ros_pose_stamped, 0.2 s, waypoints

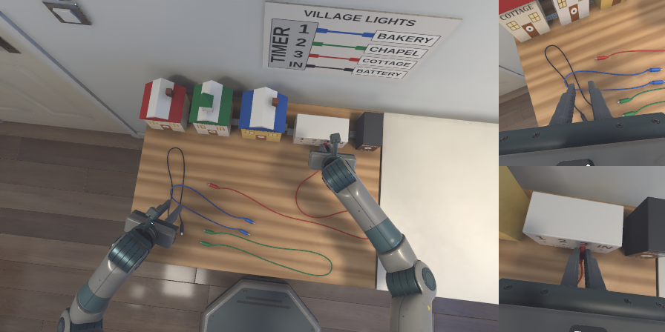R 796 -127 50, 50 0 -86, 0 -100 0, 11. L 547 327 118, 50 -13 -86, -26 -97 0, 28. Base. Camera 487 73 1166, 20 4 -98, 11 -99 -2
right_pose: {position: {x: 0.7961, y: -0.1271, z: 0.0497}, orientation: {x: 0.965, y: -0.002, z: 0.261, w: 0.001}}
right_gripper: {position: 0.0109}
left_pose: {position: {x: 0.5472, y: 0.3269, z: 0.1184}, orientation: {x: 0.955, y: -0.124, z: 0.266, w: 0.035}}
left_gripper: {position: 0.0278}
base: {forward: 0.0000, left: 0.0000, turn_left: 0.000}

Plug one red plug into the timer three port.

right_pose: {position: {x: 0.8046, y: -0.1265, z: 0.0517}, orientation: {x: 0.962, y: -0.001, z: 0.275, w: -0.001}}
right_gripper: {position: 0.0000}
left_pose: {position: {x: 0.5475, y: 0.3269, z: 0.1181}, orientation: {x: 0.955, y: -0.124, z: 0.266, w: 0.035}}
base: {forward: 0.0003, left: 0.0001, turn_left: 0.000}
